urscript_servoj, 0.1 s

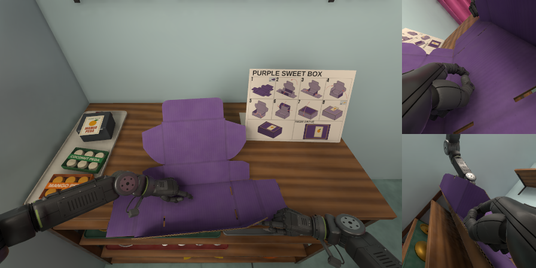R joints -17 44 -9 91 128 -65 -109, 330 -222 839, 16 63 -76, 19 73 65, 0, tips 28 66 80, 18 91 103, 4 33 54, -8 31 49, -18 32 46. L joints 39 47 -74 97 94 -32 -53, 429 84 833, 5 -22 -97, -21 95 -23, 0, tips 27 -66 79, 25 -96 100, 5 -34 54, -8 -31 50, -18 -31 46. Torso joints 800. Base. Camera 131 -2 1472, 69 -1 -72, -1 -100 0
servoj([-0.2950, 0.7740, -0.1511, 1.5912, 2.2333, -1.1404, -1.8949]) # right
rq_move(255) # right
set_thumb([0.028, 0.066, 0.080]) # right
set_index([0.018, 0.091, 0.103]) # right
set_middle([0.004, 0.033, 0.054]) # right
set_ring([-0.008, 0.031, 0.049]) # right
set_little([-0.018, 0.032, 0.046]) # right
servoj([0.6867, 0.8203, -1.2917, 1.6941, 1.6359, -0.5598, -0.9318]) # left
rq_move(255) # left
set_thumb([0.027, -0.066, 0.079]) # left
set_index([0.025, -0.096, 0.100]) # left
set_middle([0.005, -0.034, 0.054]) # left
set_ring([-0.008, -0.031, 0.050]) # left
set_little([-0.018, -0.031, 0.046]) # left
set_torso([0.800])
set_base([0.000, 0.000, 0.0000])

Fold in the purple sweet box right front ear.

servoj([-0.1983, 0.8403, -0.2478, 1.7161, 2.1125, -0.9528, -1.6789]) # right
set_thumb([0.028, 0.066, 0.079]) # right
set_middle([0.004, 0.033, 0.055]) # right
set_ring([-0.008, 0.031, 0.050]) # right
set_little([-0.019, 0.032, 0.045]) # right
servoj([0.7027, 0.8065, -1.3247, 1.6786, 1.5738, -0.5791, -0.8906]) # left
set_index([0.024, -0.064, 0.106]) # left
set_middle([0.005, -0.033, 0.055]) # left
set_base([0.000, 0.000, -0.0001])
